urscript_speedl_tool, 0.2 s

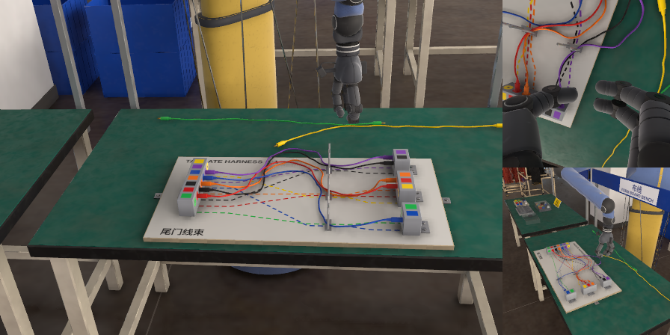R 216 746 1436, 1 99 -11, -15 11 98, 24, tips 0 -24 159, 15 23 160, -15 23 160. Base. Camera 882, -3 52 85, 100 6 0

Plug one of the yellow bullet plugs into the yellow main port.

speedl(in_tool([0.149, 0.155, 0.038, -0.11, -0.04, -0.59]), a=5)
rq_move(215)
set_thumb([0.000, 0.000, 0.000])
set_index([0.000, 0.000, 0.000])
set_middle([0.000, 0.000, 0.000])
set_base([0.000, 0.000, 0.00])
